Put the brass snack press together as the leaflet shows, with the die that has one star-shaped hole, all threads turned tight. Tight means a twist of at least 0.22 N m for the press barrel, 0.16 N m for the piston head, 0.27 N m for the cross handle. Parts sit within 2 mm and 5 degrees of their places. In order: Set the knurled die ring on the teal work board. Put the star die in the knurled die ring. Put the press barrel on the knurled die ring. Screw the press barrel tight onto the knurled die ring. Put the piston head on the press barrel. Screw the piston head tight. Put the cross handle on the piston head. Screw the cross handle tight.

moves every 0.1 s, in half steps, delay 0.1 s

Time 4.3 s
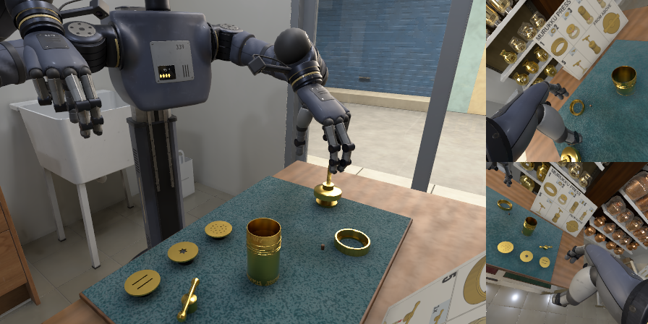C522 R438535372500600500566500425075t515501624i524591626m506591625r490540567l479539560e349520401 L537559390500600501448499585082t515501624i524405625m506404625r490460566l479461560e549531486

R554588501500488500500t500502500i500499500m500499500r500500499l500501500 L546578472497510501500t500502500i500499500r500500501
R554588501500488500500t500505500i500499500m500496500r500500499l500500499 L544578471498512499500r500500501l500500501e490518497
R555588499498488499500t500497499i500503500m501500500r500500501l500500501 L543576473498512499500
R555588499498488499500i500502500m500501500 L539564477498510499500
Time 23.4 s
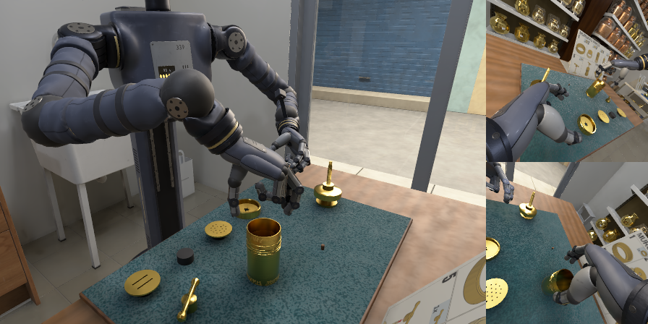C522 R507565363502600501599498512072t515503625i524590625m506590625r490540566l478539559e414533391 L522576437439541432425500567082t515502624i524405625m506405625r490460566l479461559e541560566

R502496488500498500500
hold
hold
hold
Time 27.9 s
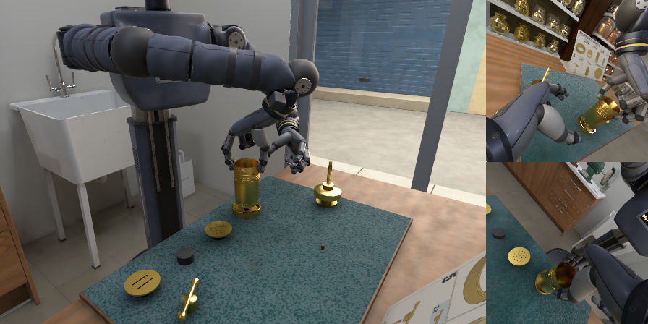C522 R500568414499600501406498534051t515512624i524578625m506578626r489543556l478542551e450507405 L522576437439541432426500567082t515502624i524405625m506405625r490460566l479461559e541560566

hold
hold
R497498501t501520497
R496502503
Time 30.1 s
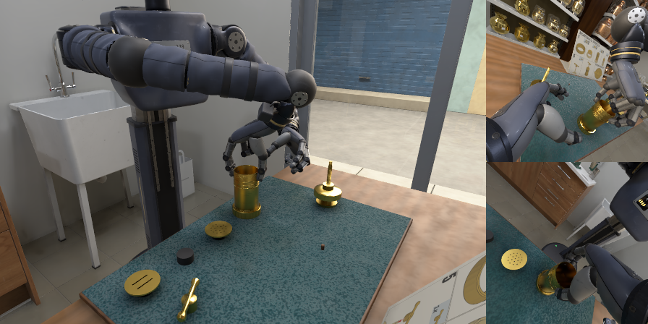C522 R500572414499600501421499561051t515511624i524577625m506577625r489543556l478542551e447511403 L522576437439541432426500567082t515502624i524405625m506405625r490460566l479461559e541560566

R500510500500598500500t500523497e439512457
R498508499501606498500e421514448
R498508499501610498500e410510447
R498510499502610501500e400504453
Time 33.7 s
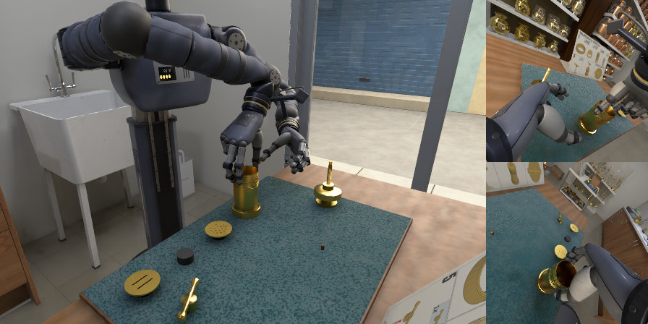C522 R500572414499600499460498408063t516508624i524586626m506585625r490541558l478541553e446495403 L522576437439541432425500567082t515502624i524405625m506405625r490460566l479461559e541560566

R498500499500396500500r500499507l500500504
R498500499500394500500i500499500l500499504
R500500500501394498500r500500504l501499504e417492455
R499500502501394498500
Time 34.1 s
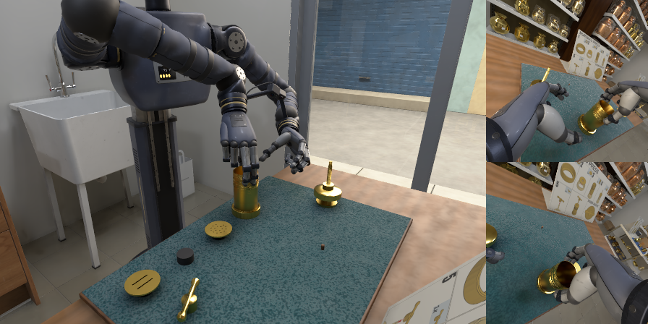C522 R500572414500600498538498407063t515508624i524586626m506586625r490540565l478539558e432490395 L522576437439541432426500567082t515502624i524405625m506405625r490460566l479461559e541560566

R498500499500394500500r500500501
R499500497500394500500e411488472
R499500497503398499500
R498500499502404501500e453468496
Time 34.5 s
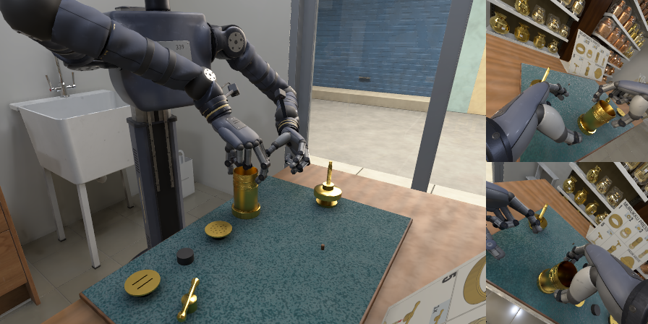C522 R500573414500600499593499462063t515508624i524586626m506586625r490540566l479539559e413488389 L522576437439541432426500567082t515502624i524405625m506405625r490460566l479461559e541560566

R501498498501424498500
R504496497501452498500
R503500499503468499500e516460517
R501500498503474499500
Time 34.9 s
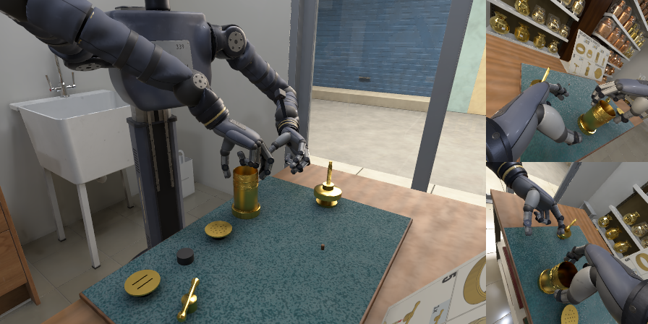C522 R500573414501600500600499505063t515508624i524586626m506586625r490540566l479539559e413479391 L522576437439541432426500567082t515502624i524405625m506405625r490460566l479461559e541559566

R499500497500474500500e521464520
R502498496500474500500
R504498497500474500500
R500500500500470500500
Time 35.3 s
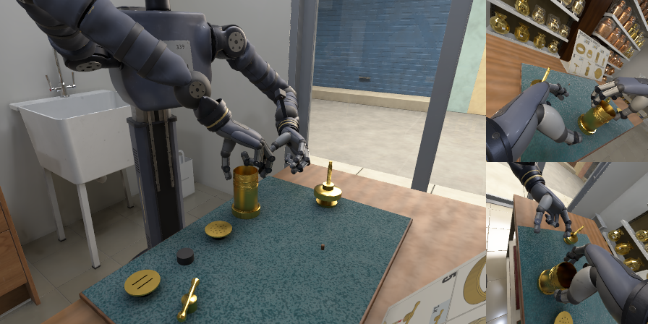C522 R501572414501600500597499524063t515508624i524586626m506586625r490540566l479539559e414478392 L522576438439541432426500567082t515502624i524405625m506405625r490460566l479461559e541560566

R498502499500456500500
R498500499500442500500
R498500499500434500500
R500500500500420500500
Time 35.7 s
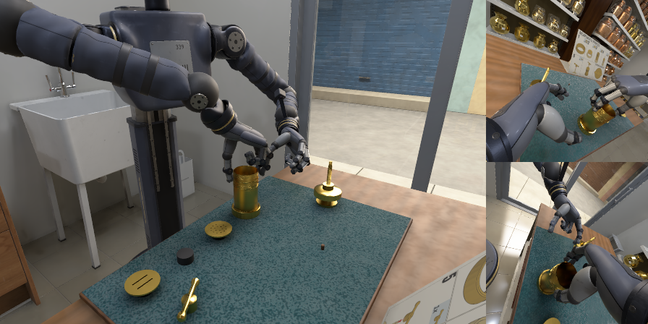C522 R500572414501600501580499560063t515508624i524586626m506586625r490540566l479539559e408499386 L522576437439541432426500567082t515502624i524405625m506405625r490460566l479461559e541560566

R500502500500404500500
R502502501500394500500e576542519
R502500501500392500500
R502498501500392500500e600512538
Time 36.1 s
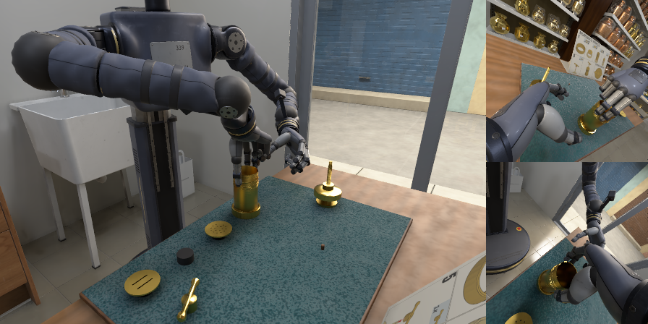C522 R500572414500600502517498598063t515508624i524586626m506586625r490540566l479539559e423510389 L522576437439541432425500567082t515502624i524405625m506405625r490460566l479461559e541560566

R500500500498392499500
R500502500497392501500e597496552
R500502500496392503500t500502500m501498500
R503498499497398501500t500510500i500491500m501490500e573484551
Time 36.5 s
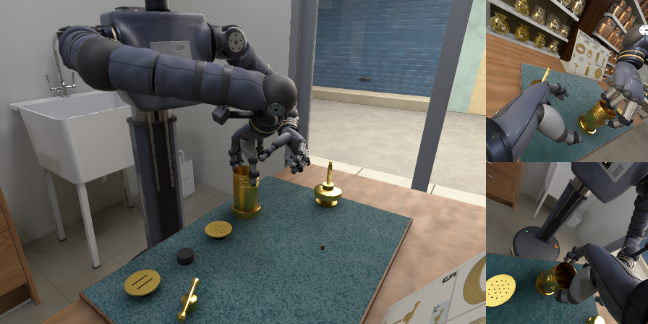C522 R500572414500600503441498581063t515508624i524586626m506586625r490540566l479539559e442510399 L522576437439541432426500567082t515502624i524405625m506405625r490460566l479461559e541560566

R501500498497410501500t500504500i500499500m500498500
R499500497496430500500t500510499i499497499m500497499r500500498l500500499
R498500499496450500500t501517498i499495499m500496498r500500497l500500497
R500500500496470500500t501520497i499492499m500493498l501500497
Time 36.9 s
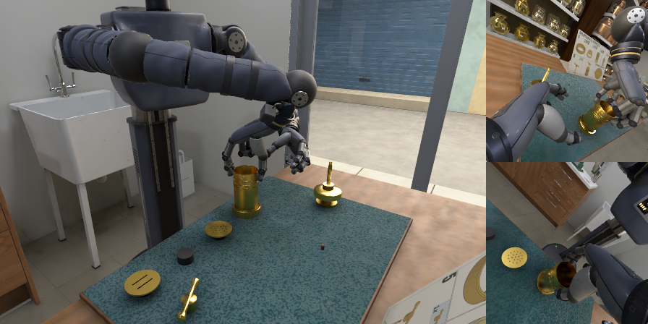C522 R500572414499600502408498539052t516514624i523581625m506581625r490540564l479539558e450508405 L522576437439541432426500567082t515502624i524405625m506405625r490459566l479461559e541560566

Rt501522496i500489499m500489498r500500497
Rm500488498r500500497l501501498
Ri499489499m500487498l500500498
Rt501522496r500500497l500500498
Rl500500498
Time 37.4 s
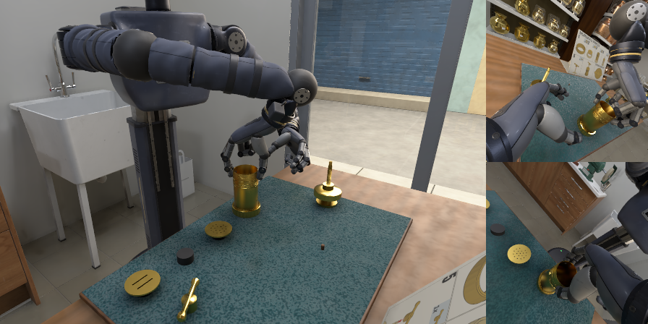C522 R500572414499600501406498534050t515514624i523580625m507580625r490540560l479540554e451508406 L522576437439541432426500567082t515502624i524405625m506405625r490460566l479461559e541560566

R499502497500504500500r500501497l500501498
R499508497500518500500
R499512497500536500500
R498510499500558500500t503523496m499489498r500501498l500501499
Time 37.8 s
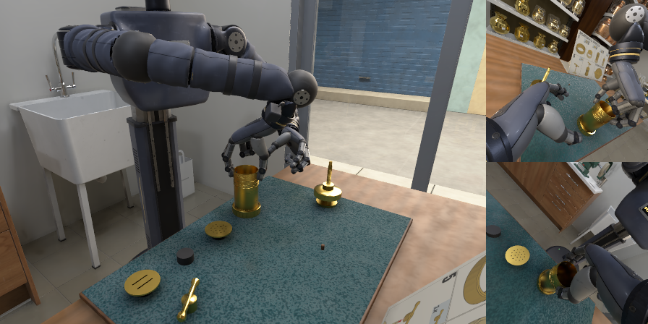C522 R500573414498600501412498547050t514514624i523579625m507580625r490541558l478541552e450509405 L522576438439541432426500567082t515502624i524405625m506405625r490460566l479461559e541560566

R496510498498578499500
R497510496498594499500e443516457
R499510497500604500500t504523496r500502499e424510452
R499510497501610498500e410508447
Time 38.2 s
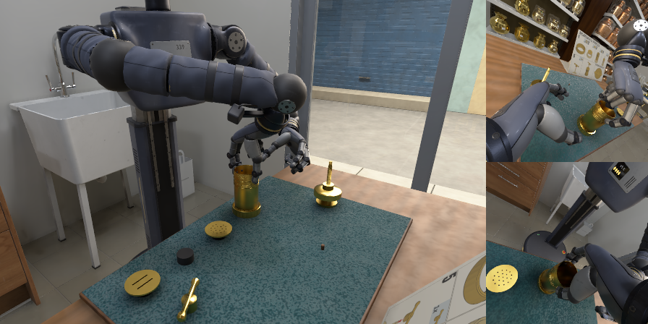C522 R500573414499600501459499591050t515514624i523579625m506580625r490542556l478541551e438512397 L522576438439541432426500567082t515502624i524405625m506405625r490460566l479461559e541559566

R497510496501610498500e400504449
R497510496500610500500e397498456
R497508496500608500500e401492465
R497508496500606500500e410482474
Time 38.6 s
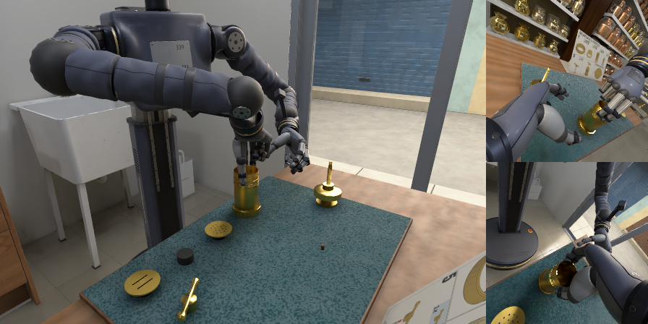C522 R500573414500600501538499593050t516515624i523580625m506580625r490543556l478541551e418511388 L522576438439541432426500567082t515502624i524405625m506405625r490460566l479461559e541560566

R497508496501600498500e426460482 Le500498500
R497508496501584498500e454442492
R499510497500568500500t500522496
R499510497500560500500
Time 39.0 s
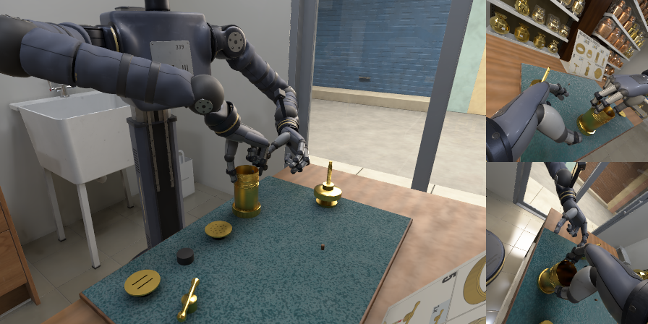C522 R500573414501600501585499552050t517515624i524580625m506580625r490543556l478541551e407499386 L521576438439541432426500567082t515502624i524405625m506405625r490460566l479461559e541560566

R499508497500556500500
R497508496500550500500
R497510496499544502500e513464509
R498510499501542503500e496514495
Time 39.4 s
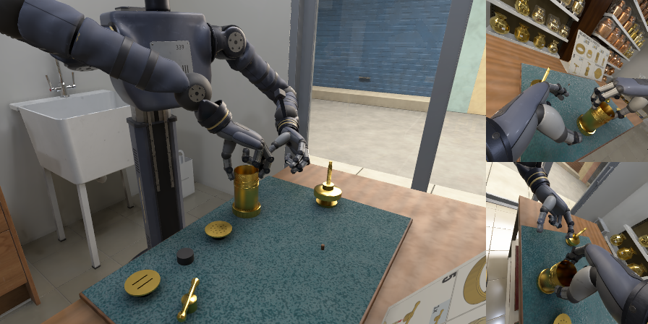C522 R500573414502600500598499517050t517515624i524580625m506580625r490543556l478541551e409487388 L522576438439541432426500567082t515502624i524405625m506405625r490460566l479461559e541559566

R499508497502544501500e484544487
R497510496500554500500e485572486
R499510497499576502500e501582489
R500508496499596502500e534564500
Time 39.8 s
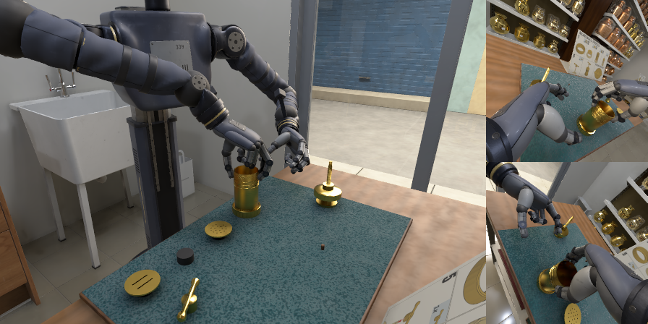C522 R500573415501600500597499475050t516515624i524580625m506580625r490543556l478541551e407499386 L521576438439541432426500567082t515502624i524405625m506405625r490460566l479461559e541560566

R500508496500606500500t499521496m500488498e568542512
R500508496500610500500e585530519
R499508497499610502500e595522529 Le497498501
R499508497499610502500e600514538
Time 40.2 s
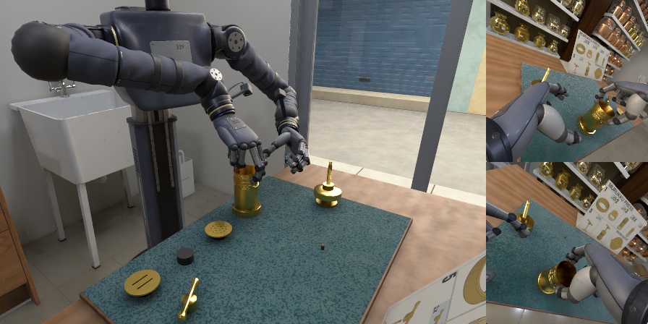C522 R500573414501600500550499413050t516514624i524579625m506579625r490543556l478541551e423506390 L522576438439541432426500567082t515502624i524405625m506405625r490460566l479461559e541559566

R497508496499610502500e593524543
R497508496499608502500e583522545
R496508498501608503500i499492499m500490498e577490547 Le500502500
R496508498501606503500e572458548 Le500502500
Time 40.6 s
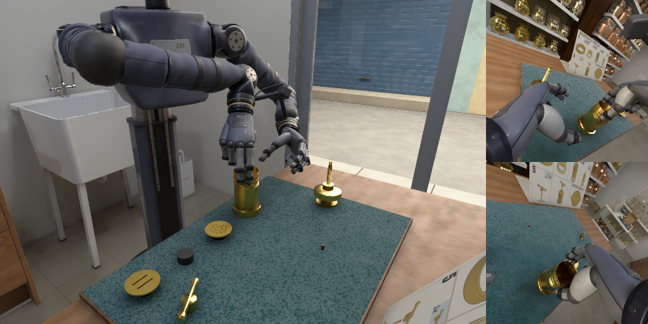C522 R501573414500600499472499404050t515513624i524579625m506579625r490543556l478541551e441507398 L522576438439541432426500567082t515502624i524405625m506405625r490460566l479461559e541559566

R496508498499596502500e558454545
R497506496499582502500t500515498i499495499m500494499e539478534
R497506496501562503500t500504500i500499500m500499500
R496506498502536501500t501499500i500501500m500501500
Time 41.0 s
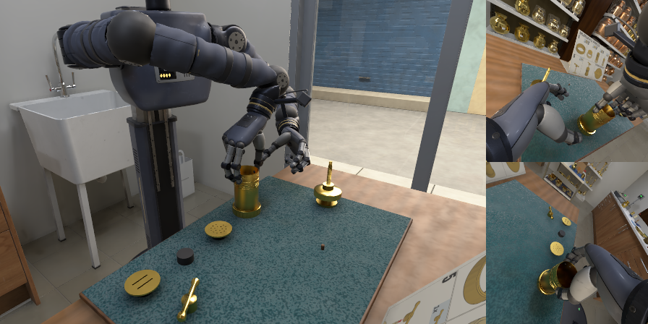C522 R501573414499600499422498437052t514512624i523579625m506579625r490543556l478541551e450502406 L522576438439541432426500567082t515502624i524405625m506405625r490460566l479461559e541560566

R496500498500502500500t501498500i500503500m500502500
R498494499500470500500t501498500i500504500m500504500e493476496
R498494499500442500500t500496500i500506500m500505500r500499501l500500501
R497496501500422500500r500498504
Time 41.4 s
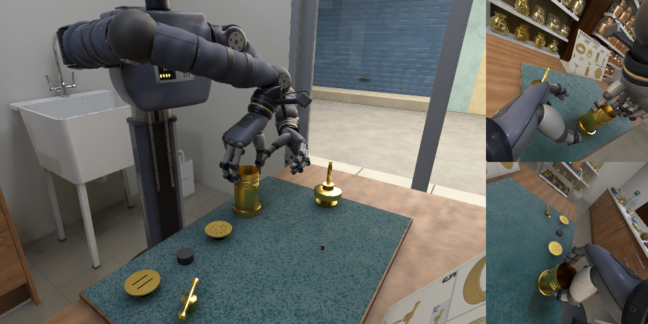C522 R500573414499600499435499424060t515508624i524583625m506583625r490543556l478541551e449498405 L522576437439541432426500567082t515502624i524405625m506405625r490460566l479461559e541560566

R497498501500408500500t500499500r500499503l501498505e464462477
R500500500500398500500r500498506l501499503
R500500500500394500500t500501500r500499504l501498504
R499500502500394500500l501498503
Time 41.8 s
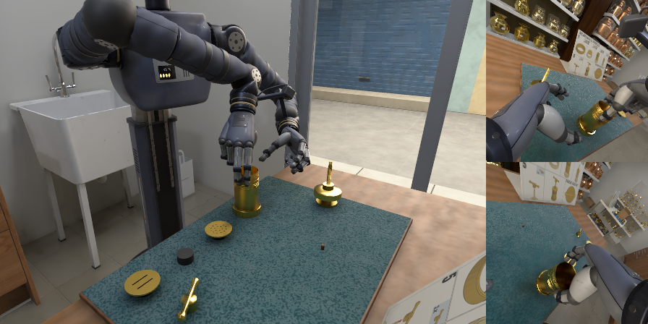C522 R500573414500600498504498400063t515507624i524586625m506585625r490540562l479540556e439491399 L522576437439541432426500567082t515502624i524405625m506405625r490460566l479461559e541560566

R498500499501394498500r500500502e410498452
R498500499503394499500r500500502l500500502
R498500499501394498500r500500502e406494465
R500500500501394498500r500500502
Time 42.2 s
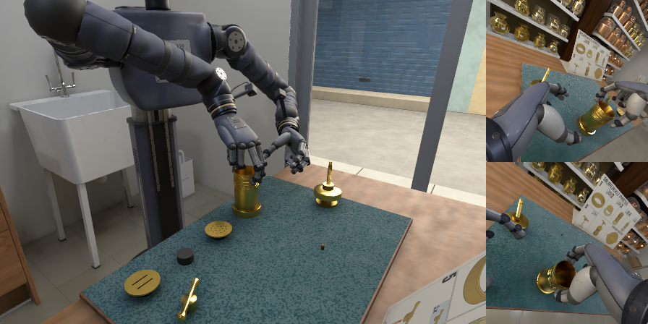C522 R500573414501600499575499434063t515507624i524586625m506585625r490540565l479538559e420490390 L522576437439541432426500567082t515502624i524405625m506405625r490460566l479461559e541560566

R500500500500400500500l500501501e436474489
R501500498502408501500
R502498496503432499500
R504496497502458496500m500501500
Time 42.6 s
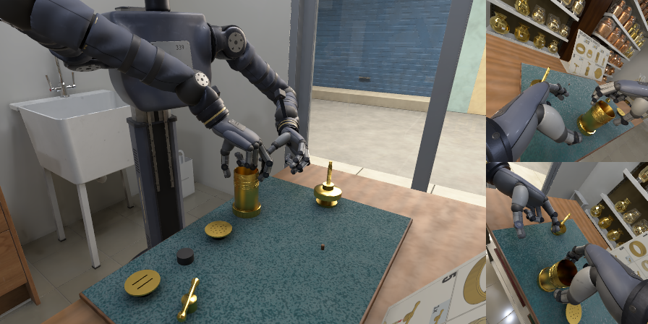C522 R500573414501600499600499495063t515507624i524586625m506585625r490540566l479539560e412483390 L522576437439541432426500567082t515502624i524405625m506405625r490459566l479461559e541560566

R501500498501472498500e518460518
R499500497502474501500e527454523
R501498498502474501500
R503498499500474500500
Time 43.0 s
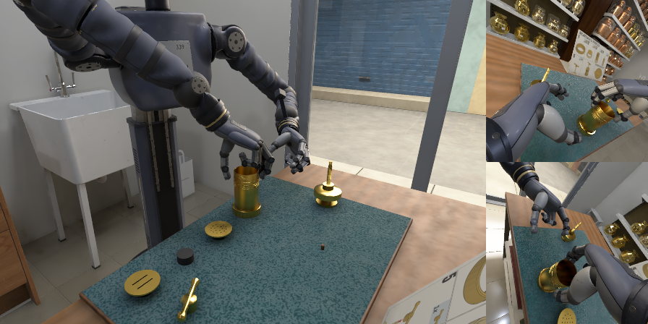C522 R500573414501600501599499516063t515507624i524586625m506586625r490540566l479539560e416474394 L522576437439541432426500567082t515502624i524405625m506405625r490459566l479461559e541560566

R503500499498474499500
R498502499500468500500
R499500497500454500500
R499500497500442500500
